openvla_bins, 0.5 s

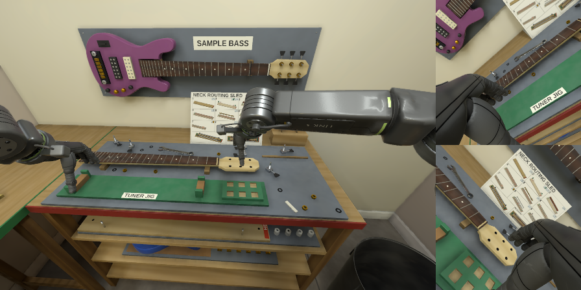R 65 22 528, 0 83 56, -7 -56 82, 81, tips 13 -10 103, 18 89 104, 3 90 105, -11 90 102, -24 88 86. L -332 71 431, 0 83 56, 7 56 -82, 81, tips 13 10 103, 18 -89 104, 3 -90 105, -11 -90 102, -24 -88 86. Base. Head -4 34. Camera 566, 0 -83 -56

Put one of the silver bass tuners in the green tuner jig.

126 128 128 128 128 128 255 128 128 128 128 128 128 128 128 128 128 128 128 128 128 128 126 128 129 128 128 128 255 128 128 128 128 128 128 128 128 128 128 128 128 128 128 128 158 200 96 128 128
